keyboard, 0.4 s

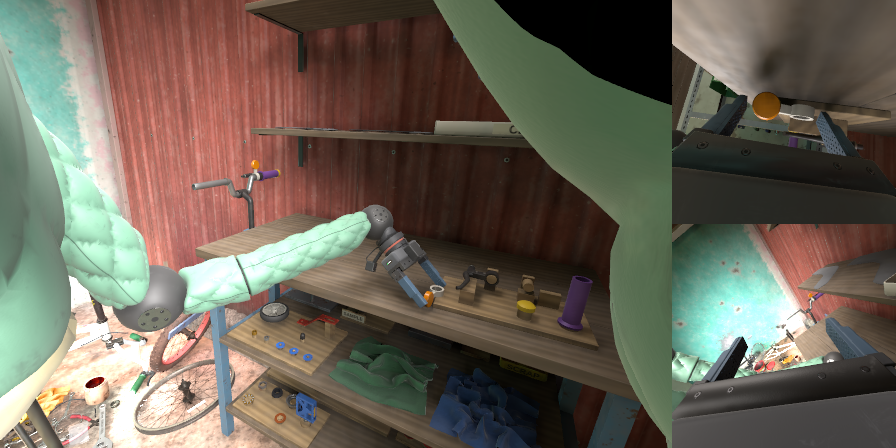R 227 -122 583, -73 7 68, 66 33 67, 110. L 230 357 655, 60 64 -48, 64 -3 77, 98. Base. Camera 1183, 1 29 96, 100 -3 0

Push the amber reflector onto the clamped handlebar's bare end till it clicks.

L> d1 f1 s1 x40
